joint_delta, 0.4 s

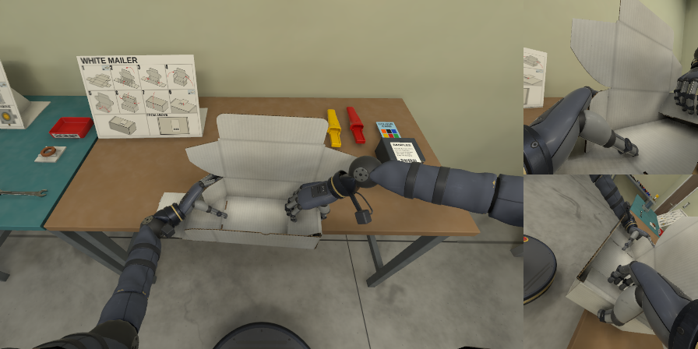R joints 66 48 -97 98 100 -40 -51, 449 -129 866, 0 0 -100, 4 100 0, 59, tips 15 10 124, 21 81 125, 4 86 125, -12 80 122, -28 82 109. L joints 9 8 4 63 111 -60 -71, 540 118 842, 22 -88 -42, -76 11 -64, 96, tips 32 13 122, 22 -108 123, 4 -106 125, -12 -107 122, -28 -105 102. Torso joints 777. Base. Head 0 52. Camera 121 -1 1482, 62 0 -79, 0 -100 0

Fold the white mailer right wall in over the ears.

R503496460511443538567454t503537492i500485498m500492499r500500500 L513494508457507479441499t466507494i502498499m500500500r500500499l500500500 B500500500 E501499
